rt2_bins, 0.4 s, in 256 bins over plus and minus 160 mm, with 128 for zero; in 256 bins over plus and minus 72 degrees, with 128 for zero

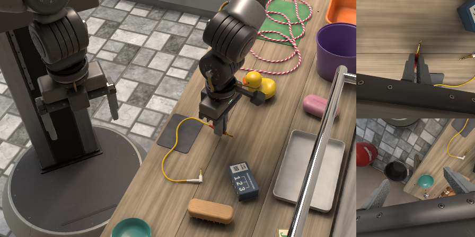R 454 47 231, 0 0 -100, 0 100 0, 110. L 422 353 33, 0 0 -100, 53 -85 0, 6. Camera 1114 6 921, -64 22 -74, 38 92 -5

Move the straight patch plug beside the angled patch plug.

0 128 128 128 128 128 128 0 145 88 127 128 128 171 255
